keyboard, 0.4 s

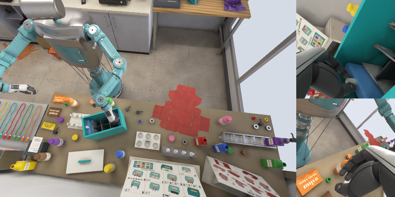R -904 943 439, 1 100 1, 97 -1 26, 16, tips 15 31 124, 21 62 125, 4 62 125. L -241 1009 253, 35 93 11, -31 0 95, 3, tips 16 -34 124, 16 -59 125, 7 -45 63. Base. Camera 1205, -1 93 38, 100 1 0

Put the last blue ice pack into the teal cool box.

L> a1 f4 s1 x3 thumb -2 15 9 index -4 -14 10
